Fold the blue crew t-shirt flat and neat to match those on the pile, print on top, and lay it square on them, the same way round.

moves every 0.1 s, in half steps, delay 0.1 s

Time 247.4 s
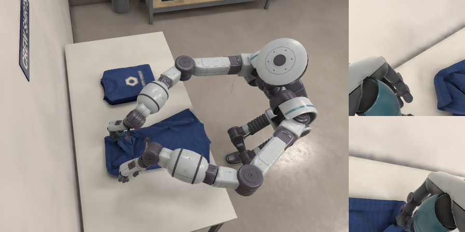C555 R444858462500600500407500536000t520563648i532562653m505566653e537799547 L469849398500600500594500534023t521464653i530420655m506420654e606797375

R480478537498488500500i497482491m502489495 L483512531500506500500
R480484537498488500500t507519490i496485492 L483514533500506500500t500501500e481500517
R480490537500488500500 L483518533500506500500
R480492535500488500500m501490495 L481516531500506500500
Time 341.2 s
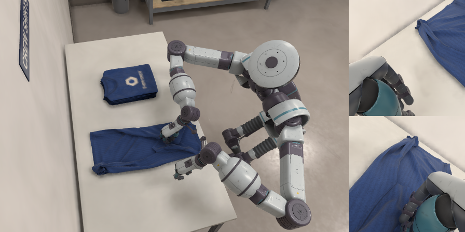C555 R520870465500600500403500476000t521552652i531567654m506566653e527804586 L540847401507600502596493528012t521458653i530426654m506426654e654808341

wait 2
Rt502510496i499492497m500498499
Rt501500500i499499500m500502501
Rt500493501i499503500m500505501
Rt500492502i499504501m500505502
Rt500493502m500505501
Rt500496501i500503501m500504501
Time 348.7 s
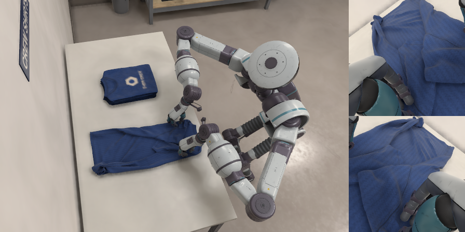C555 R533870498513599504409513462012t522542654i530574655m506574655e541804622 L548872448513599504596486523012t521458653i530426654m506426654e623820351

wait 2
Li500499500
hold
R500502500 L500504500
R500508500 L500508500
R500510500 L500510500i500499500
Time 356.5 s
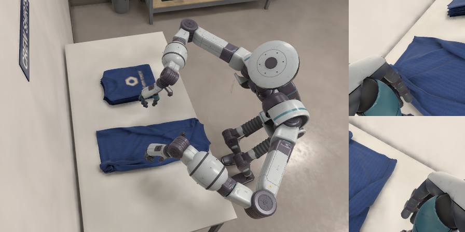C555 R487844513501600501400501493024t521536653i530580655m506580655e545794627 L501846421502600500597499475024t521464653i530420655m505420654e620811352

R464500506500506502500i500501500m500501500 L459500488500510502500t500501500i500499500
R470500505500506502500 L466500490498508502500
R482500503 L480500493
L494500496500502502500
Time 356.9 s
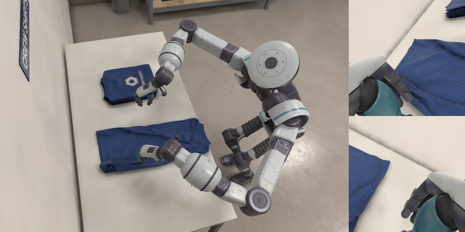C555 R480844514501600500400501497025t521535653i530581655m506581655e544794625 L493846419501600500595499469026t521465653i530419655m505419654e615812355

hold
L502500500
hold
hold
B504500500
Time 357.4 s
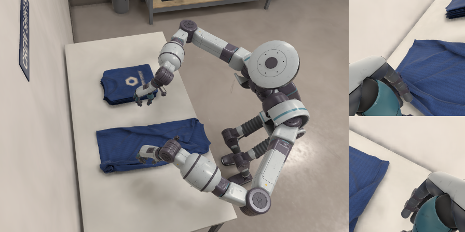C555 R480843514500600500400500497025t521535653i530581655m506581655e544794625 L493846419500600500595500468026t521465653i530419655m505419654e615812355

B516502500
B533503500
R492508496500500500500 B545504499
R488512495 B548505499
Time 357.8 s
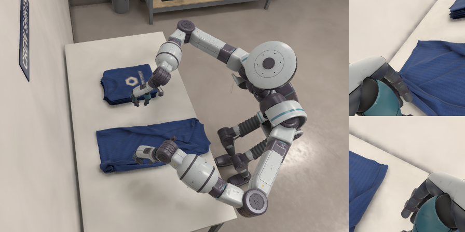C555 R473842511499600500400499497025t521535653i530581655m506581655e538794623 L486845416499600500595501468026t521465653i530419655m505419654e609812352

B542504500
B527503500
hold
hold
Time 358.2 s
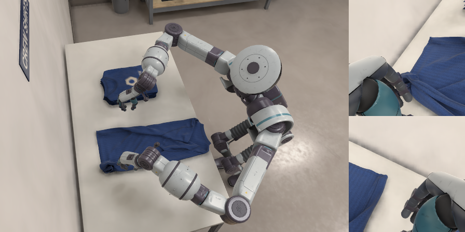C555 R456845505501600501400501498026t521535653i530581655m506581655e522794616 L469847409501600500595499468026t521465653i530419655m505419654e593812346

hold
hold
hold
hold
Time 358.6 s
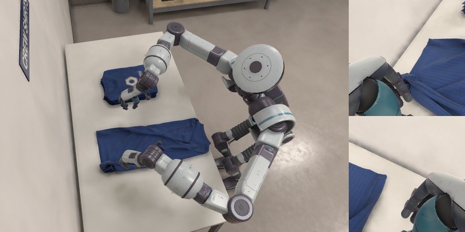C555 R459843506500600500400500498026t521535653i530581655m506581655e523794617 L471846410500600500595500468026t521465653i530419655m505419654e593812346

hold
hold
hold
hold
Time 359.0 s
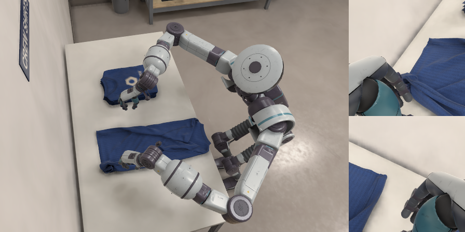C555 R459843506500600500400500498026t521535653i530581655m506581655e522794617 L471846410500600500595500468026t521465653i530419655m505419654e593812346

L488502503500506500500
L478500507500512500500t500501500m500499500
L472500509500516500500
L468500509500516500500
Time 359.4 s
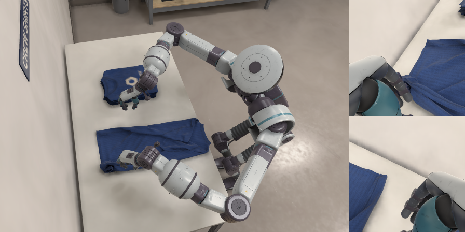C555 R458843506500600500400500498026t521535653i530581655m506581655e522794617 L468846411500600500593500463026t521465653i530419655m505419654e591812347

L464502510500518500500
L460504512500522500500i500499500
L460504512500524500500
L458504512500524502500
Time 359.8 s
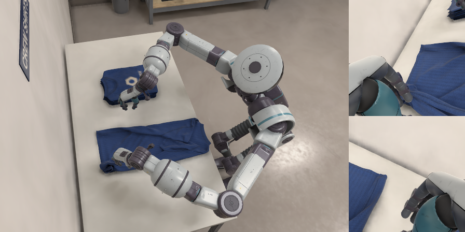C555 R458843506500600500400500498026t521535653i530581655m506581655e522794617 L461847413501600500586500449027t521466653i530418655m505418654e584814352

L456506512500524502500
L456508512500526500500e454502538
L456508512500526500500e454498540
L456508512500526502500
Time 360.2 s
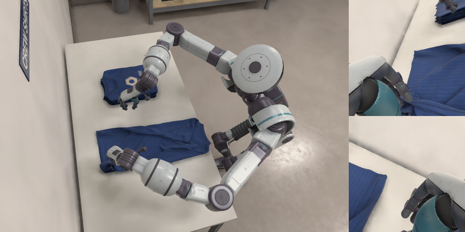C555 R458843506500600500400500498026t521535653i530581655m506581655e522794617 L452848416501600500575500434027t521466653i530418655m505418654e574815360

L456510512500526502500
L458512512498526500500t500501500m500499500
L460512510498524500500
L462512510498524500500
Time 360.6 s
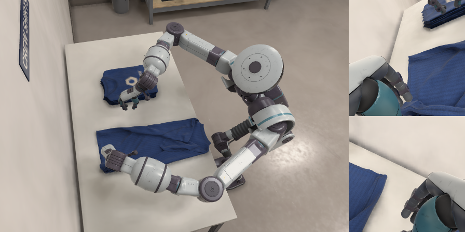C555 R458844506500600500400500498026t521535653i530581655m506581655e522794617 L443850418500600500561500421028t521466653i530418655m505418654e564815370

L464516510500524500500
L466520509500522500500i500499500
L470522507498520502500
L474518507498518502500
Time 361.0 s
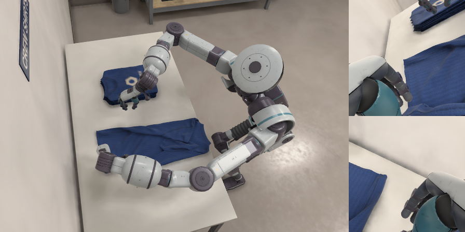C555 R458844506500600500400500498026t521535653i530581655m506581655e522794617 L436854420501600501547500412029t521467653i530417655m505417654e554815382

L476516505498516500500
L480514505498514500500
L488510505
hold
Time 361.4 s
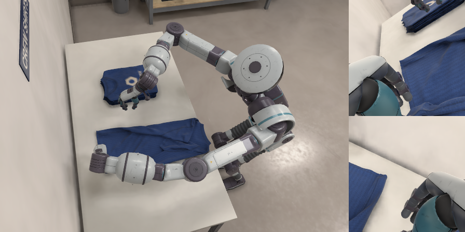C555 R458844506500600500400500498026t521535653i530581655m506581655e522794617 L431857422500600500537500407029t521467653i530417655m505417654e547814393

L502500498500500500500
hold
L500502500
L500508502
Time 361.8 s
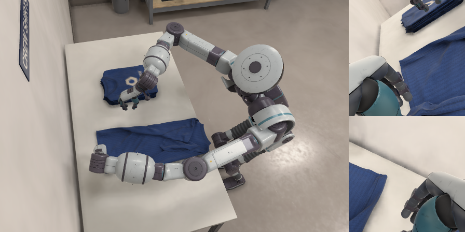C555 R458843505500600500400500498026t521535653i530581655m506581655e522794617 L431857421500600500537500407029t521467653i530417655m505417654e547814394

L500514502
L502520500
L502524500
L502528502
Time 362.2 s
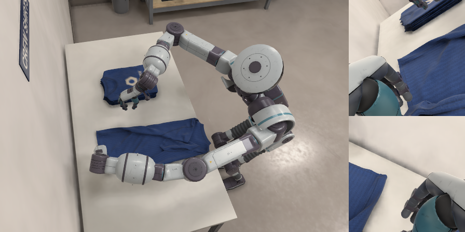C555 R458844506500600500400500498026t521535653i530581655m506581655e522794617 L432861422500600500537500407029t521467653i530417655m505417654e547815394

L500528502
L500528502e502508498
L502526502
L502522500
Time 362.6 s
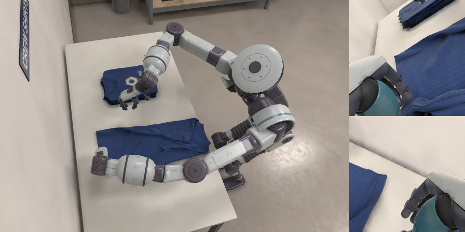C555 R458844506500600500400500498026t521535653i530581655m506581655e522794617 L432867422500600500537500407029t521467653i530417655m505417654e548818394

L502520500
hold
hold
hold
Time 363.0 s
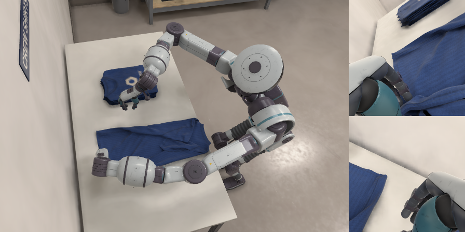C555 R458844506500600500400500498026t521535653i530581655m506581655e522794617 L432870422500600500537500407029t521467653i530417655m505417654e548820393

L500500500t500497500i500502500m500501500
Lt501493499i500504499m500502500
Lt501490498i500507498m500503499
Li500505499m500503499
Lt501491498i500506499m501504499
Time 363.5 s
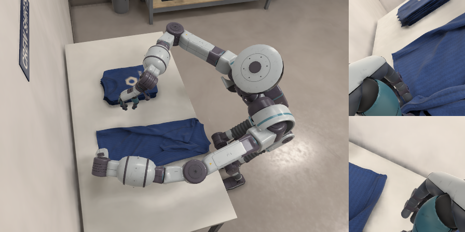C555 R458844506500600500400500498026t521535653i530581655m506581655e522794617 L432870422500600500537500407020t522460653i530421654m505419654e548820393

Lt501490497i500506499m501504499
Lt501488496i500509498m500505499
Lt500490497i500507498m500505499
Lt500492498i500506498m500504499
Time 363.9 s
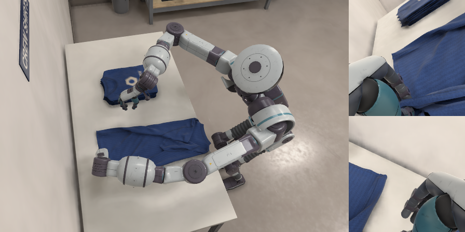C555 R458844506500600500400500498026t521535653i530581655m506581655e522794617 L432870422500600500537500407002t523449649i530429652m506424653e548820393

Lt501491497i499507498m500504499
Li499508498m500504499
Lt501490497i500509497m500504499
Li500509497m500504499
Lt501489496i500510497
Lm500505499
Lt501488496
Li499511496
Lm501505498
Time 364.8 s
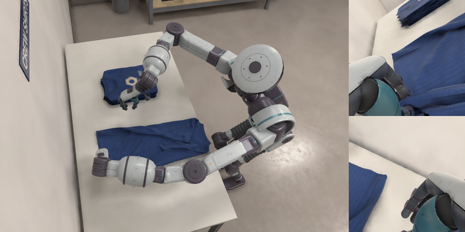C555 R458844506500600500400500498026t521535653i530581655m506581655e522794617 L432870422500600500537500407000t523448651i530429654m506429653e548820393

Lt501487495
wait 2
L500488498
L498476496
L498468494
L500466494
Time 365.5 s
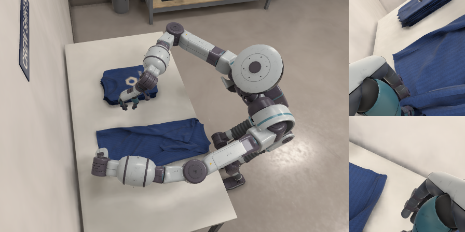C555 R458844506500600500400500498026t521535653i530581655m506581655e522794617 L432867422500600500537500407000t523449651i529429654m506429653e548819393

L501466488
L501470484
L501476480
L503482478
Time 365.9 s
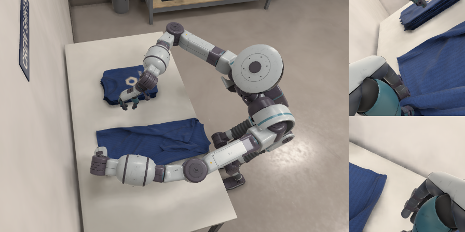C555 R458843506500600500400500498026t521535653i530581655m506581655e522794617 L432861420500600500537500407000t523449651i529429654m506429653e548815393

L507486474
L509488470
L508488464
L508490462
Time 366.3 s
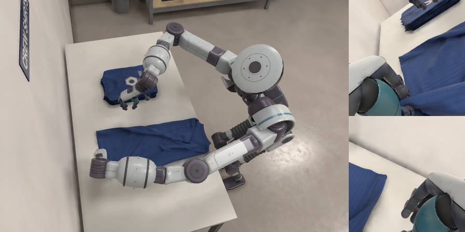C555 R458844506500600500400500498026t521535653i530581655m506581655e522794617 L433857414500600500537500407000t523449651i529429654m506429653e549813391

L510494460e507488486
L510496462
L508496464
L507498472
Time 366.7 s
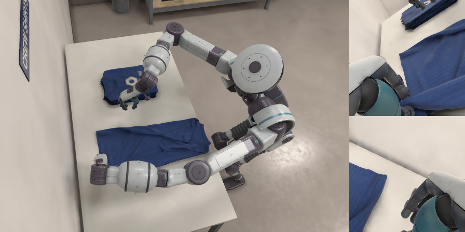C555 R458843506500600500400500498026t521535653i530581655m506581655e522794617 L435856406500600500537500407000t523449651i529429654m506429653e550812388

L505500482
hold
hold
hold
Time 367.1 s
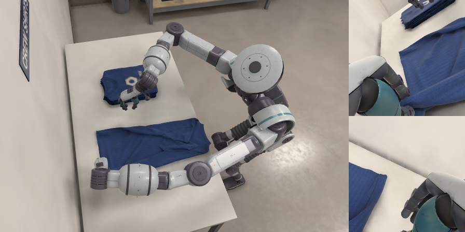C555 R458844506500600500400500498026t521535653i530581655m506581655e522794617 L436855402500600500537500407000t523449651i529429654m506429653e551811387

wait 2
L504500490
L507502480
L511506471
L513510469
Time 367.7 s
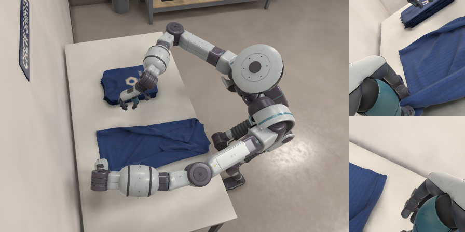C555 R458844506500600500400500498026t521535653i530581655m506581655e522794617 L437856399500600500537500407000t523449651i529429654m506429653e551811386

L513512469
L513514469
L515516469
L515520469
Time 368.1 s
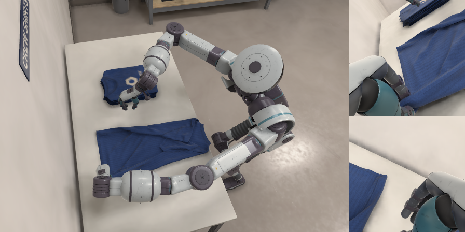C555 R458844506500600500400500498026t521535653i530581655m506581655e522794617 L440858393500600500537500407000t523449651i529429654m506429653e553813383

L513522473
L511522477
L511522481
L509520486
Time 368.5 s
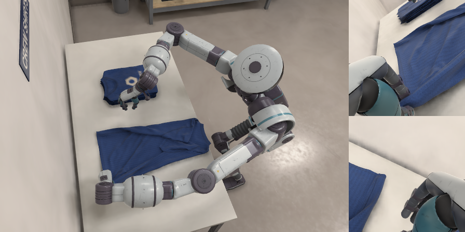C555 R458844506500600500400500498026t521535653i530581655m506581655e522794617 L442863387500600500537500407000t523449651i529429654m506429653e556816380

L506512492e506500492
hold
hold
hold
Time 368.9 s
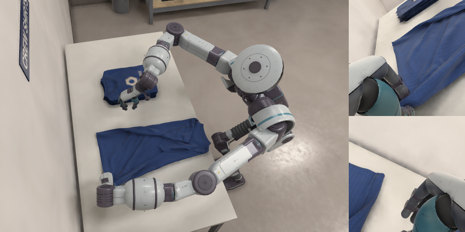C555 R458844506500600500400500498026t521535653i530581655m506581655e522794617 L443865386500600500537500407000t523449651i529429654m506429653e557816378

hold
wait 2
L498494506
L494488510
L493482516
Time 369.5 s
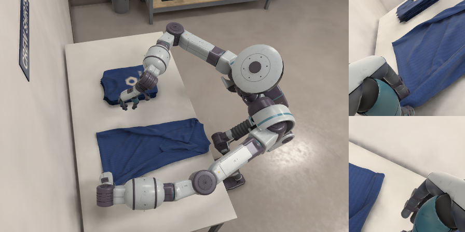C555 R458844506500600500400500498026t521535653i530581655m506581655e522794617 L443864386500600500537500407000t523449651i529429654m506429653e557816378

L491480518
L491478520
L491478522
L491478526
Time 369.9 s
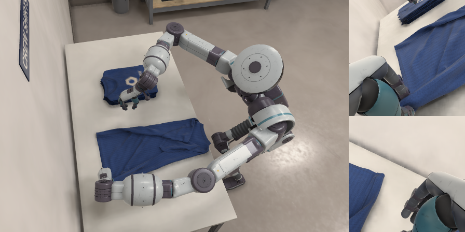C555 R458844506500600500400500498026t521535653i530581655m506581655e522794617 L441860390500600500537500407000t523449651i529429654m506429653e556814380

L491478528
L489478531
L489478532
L490482536
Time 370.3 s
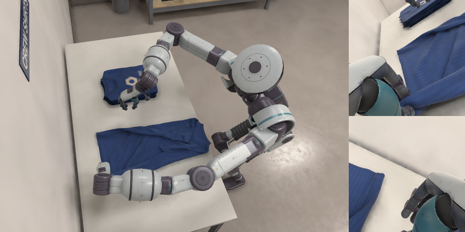C555 R458843506500600500400500498026t521535653i530581655m506581655e522794617 L439855396500600500537500407000t523449651i529429654m506429653e554813382

L488486539
L488492539
L488496541e491494512
L488500541
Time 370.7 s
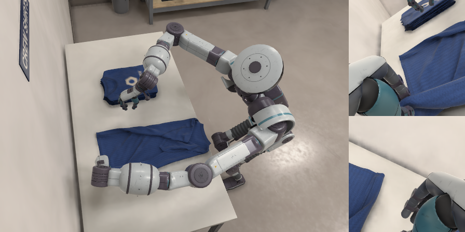C555 R458844506500600500400500498026t521535653i530581655m506581655e522794617 L437853404500600500537500407000t523449651i529429654m506429653e552812385

L488498541
L488504539
L488508537
L490514536
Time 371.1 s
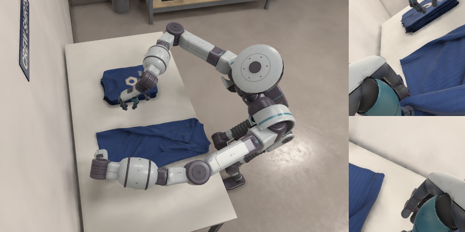C555 R458843506500600500400500498026t521535653i530581655m506581655e522794617 L434853413500600500537500407000t523449651i529429654m506429653e550811388

L490518534
L491520528
L491520524
L493520522
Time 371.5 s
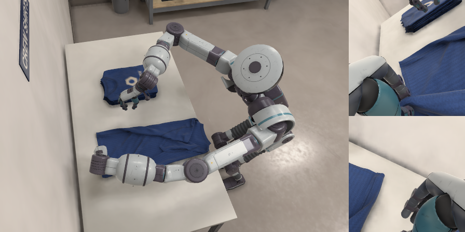C555 R458844506500600500400500498026t521535653i530581655m506581655e522794617 L432857419500600500537500407000t523449651i529429654m506429653e548813392

L495520520
L495518516
L495516512
L498510508
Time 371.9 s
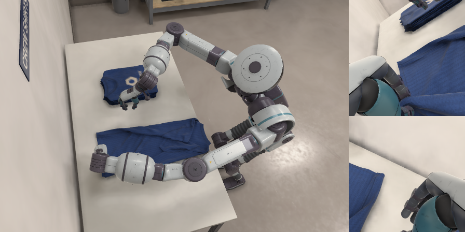C555 R458844506500600500400500498026t521535653i530581655m506581655e522794617 L431861424500600500537500407000t523449651i529429654m506429653e547816394

hold
L500500500
hold
hold
hold
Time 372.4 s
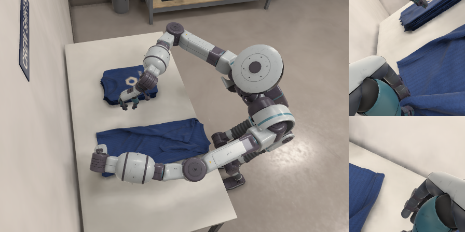C555 R458844506500600500400500498026t521535653i530581655m506581655e522794617 L431862424500600500537500407000t523449651i529429654m506429653e547816395

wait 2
L496504502
L490508504
L486514509
L486516511
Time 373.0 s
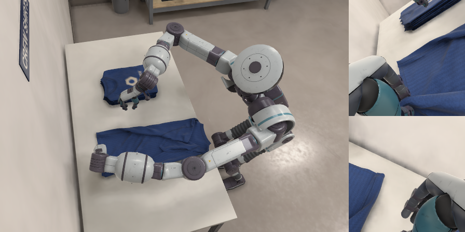C555 R458843506500600500400500498026t521535653i530581655m506581655e522794617 L430863425500600500537500407000t523449651i529429654m506429653e546816396

L486518509
L486518509
L488520509
L490520508
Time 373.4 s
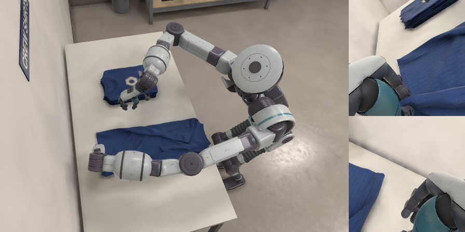C555 R458843506500600500400500498026t521535653i530581655m506581655e522794617 L427867427500600500537500407000t523449651i529429654m506429653e543816402

L492518506
L492514502
L496510502
hold
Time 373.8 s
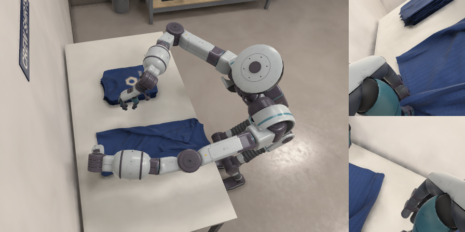C555 R458844506500600500400500498026t521535653i530581655m506581655e522794617 L426870428500600500537500407000t523449651i529429654m506429653e542817406

hold
hold
L504502500
L508504502
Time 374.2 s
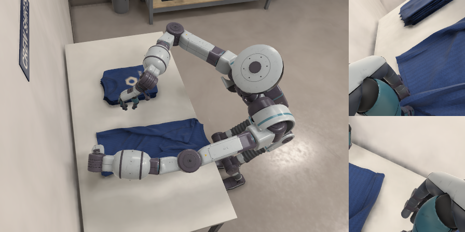C555 R458843506500600500400500498026t521535653i530581655m506581655e522794617 L426870428500600500537500407000t523449651i529429654m506429653e542817406

L510504500e511504473
L510504500t501488495
L506502502t501490497i500510497m500504499
L502502506i500509497m500503499
